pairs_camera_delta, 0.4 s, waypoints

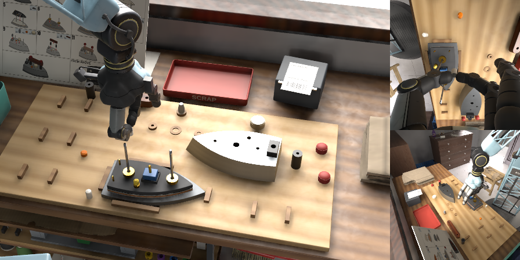R -144 -7 1328, 3 70 71, 27 -69 67, 5, tips 0 -17 158, 30 95 177, 0 12 160, -30 96 176. Base. Camera 1088, -2 -71 -71

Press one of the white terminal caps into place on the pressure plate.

position x=-31 y=+36 z=+25 rotation rx=-0.6 ry=-2.6 rz=-2.2 grip=-5 thumb thumb_x=+0 thumb_y=+6 thumb_z=-3 index index_x=+0 index_y=+0 index_z=+0 middle middle_x=+0 middle_y=-8 middle_z=-4 ring ring_x=+0 ring_y=+0 ring_z=+0
